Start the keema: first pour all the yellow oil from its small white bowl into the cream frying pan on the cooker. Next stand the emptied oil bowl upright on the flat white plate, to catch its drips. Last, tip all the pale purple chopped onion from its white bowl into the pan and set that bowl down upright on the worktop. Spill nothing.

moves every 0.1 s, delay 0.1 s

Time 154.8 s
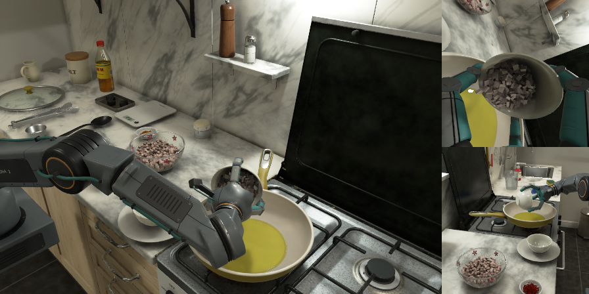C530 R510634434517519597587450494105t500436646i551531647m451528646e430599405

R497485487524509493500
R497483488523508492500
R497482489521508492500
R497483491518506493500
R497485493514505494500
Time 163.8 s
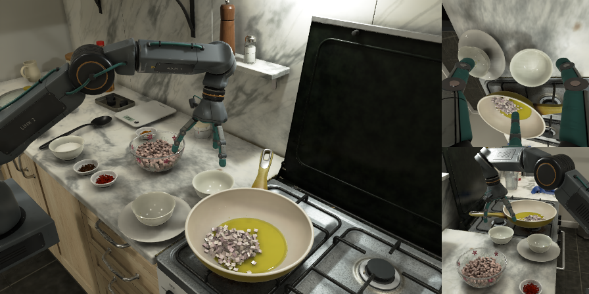C530 R487636478484597479598518510142t500418646i571541647m428541647e422573468

R498498499
hold
hold
hold
hold
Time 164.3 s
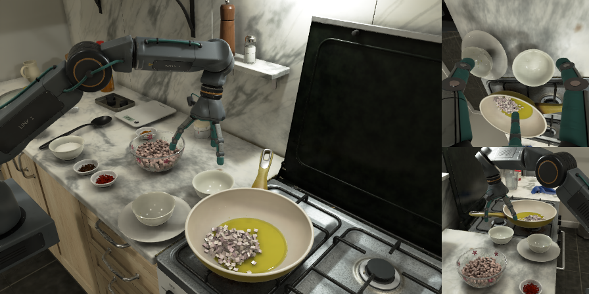C530 R486635478484597479598518510142t500418646i571541647m428541647e421572468

hold
hold
hold
hold
hold
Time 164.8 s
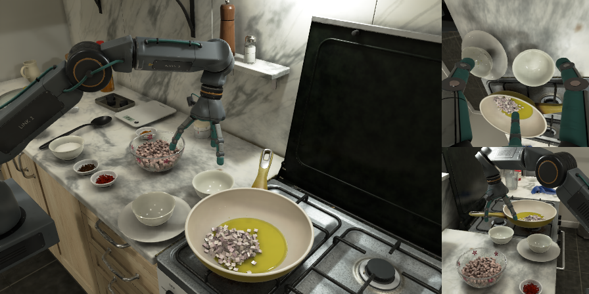C530 R486635478484597479598519510142t500418646i571541647m428541647e421572468

hold
hold
hold
hold
hold
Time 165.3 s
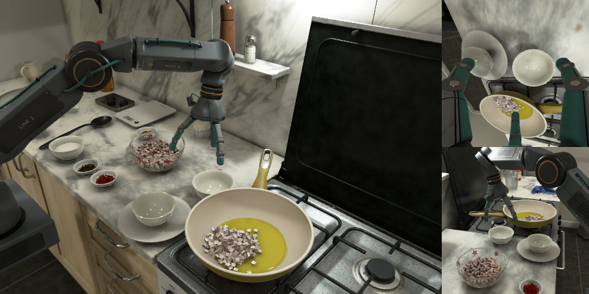C530 R486635478484597479598519510142t500418646i571541647m428541647e421572468

hold
hold
hold
hold
hold
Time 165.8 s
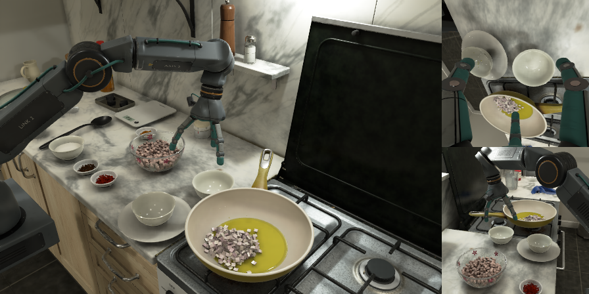C530 R486635478484597479598519510142t500418646i571541647m428541647e421572468

done
